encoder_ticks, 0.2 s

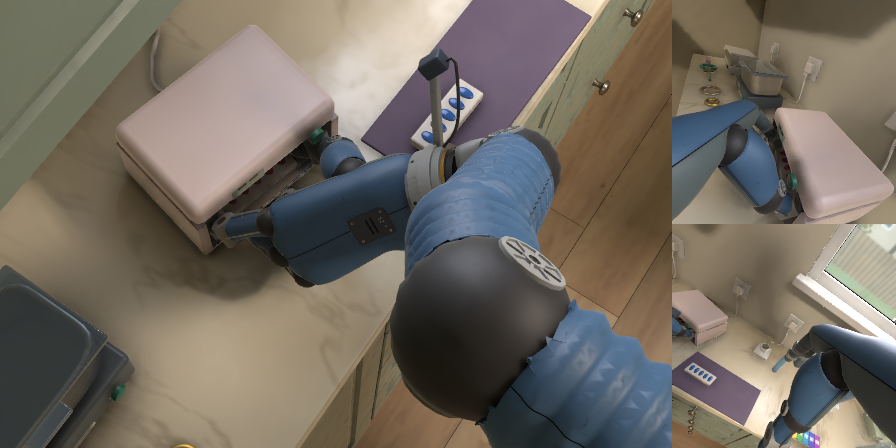R joints 159 7 -4 126 1 4 -9, 618 -321 1122, 0 0 -100, 100 0 0, 154, tips 26 -17 196, 37 167 199, 7 168 200, -22 168 194. L joints 98 -2 38 90 52 78 25, 790 86 869, 70 -16 -69, -22 -97 0, 68, tips 27 -11 198, 26 -139 200, 11 -70 109, -19 -66 96. Torso joints 338. Camera 442 459 2004, 21 -31 -93, -83 -56 0
3855,2126,2001,3479,2061,2099,1943,154,26,-17,196,37,167,199,7,168,200,-22,168,194,3160,2025,2480,3067,2639,2933,2331,68,27,-11,198,26,-139,200,11,-70,109,-19,-66,96,338

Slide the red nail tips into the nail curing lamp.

3855,2126,2001,3479,2061,2099,1943,154,26,-17,196,37,167,199,7,168,200,-22,168,194,3162,2026,2480,3075,2638,2937,2335,68,27,-10,198,27,-139,200,11,-70,110,-18,-66,97,338
